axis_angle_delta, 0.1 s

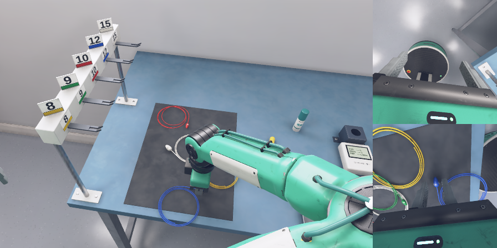R 297 -543 28, 0 -1 -100, -79 62 -1, 29. L 500 -25 120, 0 0 -100, 0 -100 0, 110. Camera 0 -321 733, 56 -32 -76, -47 -88 2

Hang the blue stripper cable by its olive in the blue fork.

right position: -0.1 0.2 -0.4
left position: 0.0 0.0 0.0; rotation: -0.68 -0.73 0.00 0.1
